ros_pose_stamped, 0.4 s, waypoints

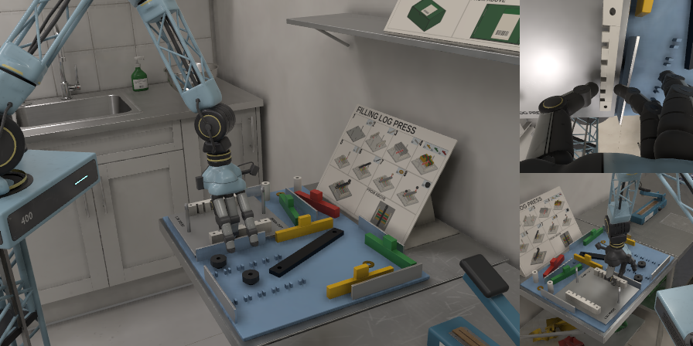R 497 257 857, 5 -5 -100, 63 -77 7, 26, tips 0 -26 175, 30 97 175, 0 24 178, -30 97 175. Camera 896 -881 1489, -24 90 -37, 97 24 -4
pose: {position: {x: 0.4968, y: 0.2567, z: 0.8575}, orientation: {x: 0.941, y: 0.336, z: 0.017, w: 0.034}}
gripper: {position: 0.0262}
thumb: {thumb_x: 0.0000, thumb_y: -0.0260, thumb_z: 0.1751}
index: {index_x: 0.0303, index_y: 0.0974, index_z: 0.1754}
middle: {middle_x: 0.0000, middle_y: 0.0235, middle_z: 0.1780}
ring: {ring_x: -0.0303, ring_y: 0.0968, ring_z: 0.1753}

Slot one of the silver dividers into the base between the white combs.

pose: {position: {x: 0.4969, y: 0.2560, z: 0.8693}, orientation: {x: 0.941, y: 0.336, z: 0.017, w: 0.034}}
gripper: {position: 0.0268}
thumb: {thumb_x: 0.0000, thumb_y: -0.0262, thumb_z: 0.1763}
index: {index_x: 0.0303, index_y: 0.1244, index_z: 0.1567}
middle: {middle_x: 0.0000, middle_y: 0.0231, middle_z: 0.1780}
ring: {ring_x: -0.0303, ring_y: 0.1250, ring_z: 0.1572}
